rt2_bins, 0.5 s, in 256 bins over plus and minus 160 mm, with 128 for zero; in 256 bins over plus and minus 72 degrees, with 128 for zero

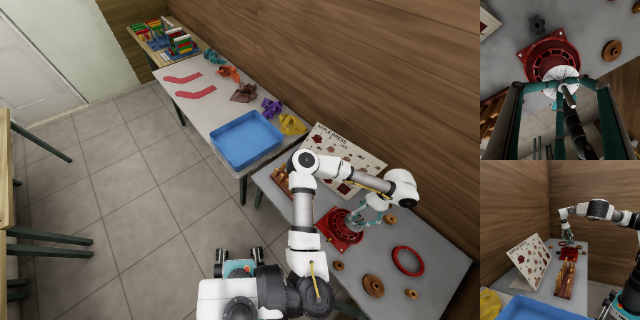R 286 -578 182, -26 10 -96, -89 36 28, 18, tips 0 -9 198, 16 8 199, -16 9 199. Base. Camera 117 -12 1049, 52 -1 -85, -3 -100 -1

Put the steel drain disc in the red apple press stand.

0 128 127 77 128 128 128 251 128 128 128 128 128 128 128 128 128 128 128 128
